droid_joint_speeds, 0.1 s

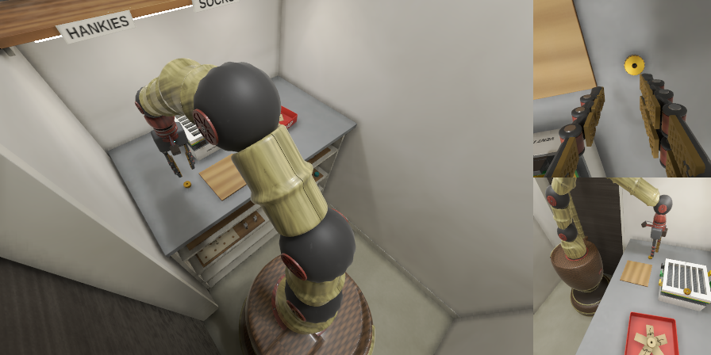R joints -4 11 24 85 -1 59 13, 618 39 888, 1 -1 -100, 16 99 -1, 40. Torso joints 29. Base. Camera 33 144 1512, 45 -39 -80, -65 -76 0

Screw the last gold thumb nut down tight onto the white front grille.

[-0.10, -0.04, 0.08, 0.12, -0.02, -0.15, -0.51, 0.70, 0.000, 0.000, 0.000, 0.00]
